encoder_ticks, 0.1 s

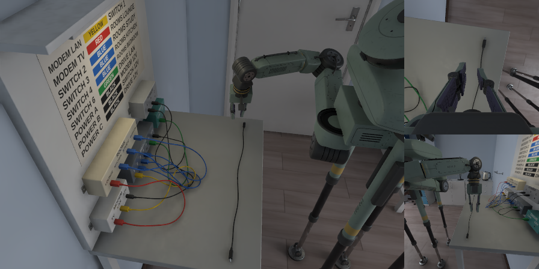R joints 97 107 -71 127 102 -101 115, 541 -231 143, 4 -25 -97, -99 -12 -1, 24. Torso joints 603. Base. Camera 530 758 894, 12 -74 -67, -99 -16 0
3152,3266,1245,3492,3206,902,3358,24,603,0,0,2048

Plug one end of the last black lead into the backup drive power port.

3211,3251,1215,3485,3172,904,3361,24,602,0,0,2048
